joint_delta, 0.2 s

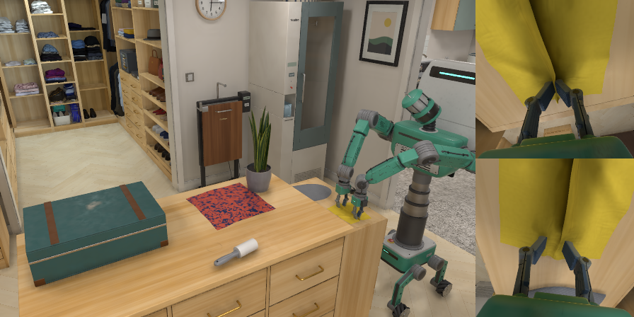R joints 122 -14 10 88 -2 -33 -66, 537 -123 346, 0 0 -100, 100 -9 0, 30. L joints 110 -9 35 72 -41 -49 -43, 552 15 343, 0 0 -100, -100 9 0, 3. Torso joints 242. Base. Camera 1990 1222 1465, -45 -80 -40, -87 49 0

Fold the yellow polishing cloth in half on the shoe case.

R504503502499500494499510 L495499498498499503500497 B500500500
